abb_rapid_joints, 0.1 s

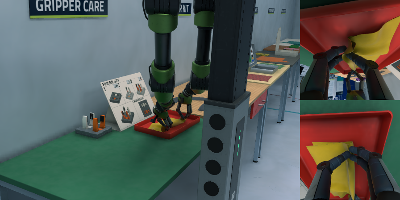R joints 67 2 79 39 -67 104, 303 -577 38, 0 0 -100, -100 2 0, 0, tips 0 -7 143, 12 6 145, -12 5 145. L joints -68 23 43 -53 -25 -77, 322 -355 37, -4 -50 -87, 96 -26 10, 0, tips 0 -2 143, 12 -16 146, -12 -16 146. Torso joints 784. Base. Camera -474 1321 697, 46 -85 -26, -88 -48 4
T_ROB_R: MoveAbsJ [66.6,2.0,79.2,39.0,-67.2,103.7], vmax, fine, tool0;
T_ROB_R: g_MoveTo 0.0;
T_ROB_R: Set_thumb [0.0,-7.0,142.7];
T_ROB_R: Set_index [11.5,6.1,144.9];
T_ROB_R: Set_middle [-11.5,4.5,145.2];
T_ROB_L: MoveAbsJ [-67.7,23.3,43.0,-52.7,-25.0,-77.0], vmax, fine, tool0;
T_ROB_L: g_MoveTo 0.0;
T_ROB_L: Set_thumb [0.0,-1.9,142.5];
T_ROB_L: Set_index [11.5,-16.2,146.2];
T_ROB_L: Set_middle [-11.5,-15.9,145.9];
Set_torso [783.6];
Set_base [0.0,0.0,0.0];

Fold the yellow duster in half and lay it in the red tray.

T_ROB_R: MoveAbsJ [69.0,1.1,78.3,39.6,-67.3,100.4], vmax, fine, tool0;
T_ROB_R: Set_thumb [0.0,-3.2,140.5];
T_ROB_R: Set_index [11.5,4.2,144.2];
T_ROB_R: Set_middle [-11.5,-1.0,142.5];
T_ROB_L: MoveAbsJ [-69.6,23.0,41.2,-57.6,-25.1,-70.7], vmax, fine, tool0;
T_ROB_L: Set_thumb [0.0,-5.5,140.9];
T_ROB_L: Set_index [11.5,-10.6,144.2];
T_ROB_L: Set_middle [-11.5,-10.9,143.9];
Set_base [0.1,0.0,0.0];
